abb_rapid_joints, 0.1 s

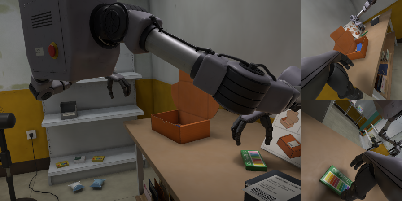R joints -2 63 77 -83 100 48, 335 -467 77, 14 7 -99, -48 88 0, 73, tips 15 3 124, 25 91 126, 5 91 125, -15 92 122, -37 88 109. L joints 7 45 104 -92 82 121, 411 256 152, 6 -17 -98, -30 94 -18, 73, tips 15 -3 125, 24 -90 126, 5 -91 126, -15 -91 122, -37 -89 109. Torso joints 482. Base. Camera -450 -730 387, 73 65 -21, 66 -75 -5
T_ROB_R: MoveAbsJ [-2.5,62.8,77.2,-82.9,100.0,47.6], vmax, fine, tool0;
T_ROB_R: g_MoveTo 73.4;
T_ROB_R: Set_thumb [14.7,2.9,124.5];
T_ROB_R: Set_index [24.5,91.1,125.6];
T_ROB_R: Set_middle [5.0,91.4,125.4];
T_ROB_R: Set_ring [-14.8,91.8,122.1];
T_ROB_R: Set_little [-36.7,88.2,109.3];
T_ROB_L: MoveAbsJ [7.4,45.0,103.6,-92.2,82.1,121.3], vmax, fine, tool0;
T_ROB_L: g_MoveTo 72.9;
T_ROB_L: Set_thumb [15.1,-2.5,124.5];
T_ROB_L: Set_index [24.4,-90.3,125.8];
T_ROB_L: Set_middle [5.0,-90.7,125.7];
T_ROB_L: Set_ring [-14.7,-90.7,121.7];
T_ROB_L: Set_little [-36.8,-88.9,109.1];
Set_torso [481.9];
Set_base [0.0,0.0,0.0];

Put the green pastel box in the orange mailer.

T_ROB_R: MoveAbsJ [-1.8,60.5,75.4,-85.6,100.2,45.9], vmax, fine, tool0;
T_ROB_R: g_MoveTo 73.5;
T_ROB_R: Set_thumb [14.8,2.6,124.4];
T_ROB_R: Set_index [24.3,91.3,125.6];
T_ROB_R: Set_middle [5.0,91.8,125.4];
T_ROB_R: Set_ring [-14.5,92.0,122.1];
T_ROB_R: Set_little [-37.6,90.6,108.3];
T_ROB_L: MoveAbsJ [7.4,44.9,103.6,-92.3,82.1,121.3], vmax, fine, tool0;
T_ROB_L: g_MoveTo 72.8;
T_ROB_L: Set_thumb [15.3,-3.0,124.3];
T_ROB_L: Set_index [24.4,-89.6,125.5];
T_ROB_L: Set_middle [5.0,-90.0,125.4];
T_ROB_L: Set_ring [-14.9,-90.6,121.7];
T_ROB_L: Set_little [-36.9,-91.1,109.0];
Set_base [0.0,0.1,0.0];
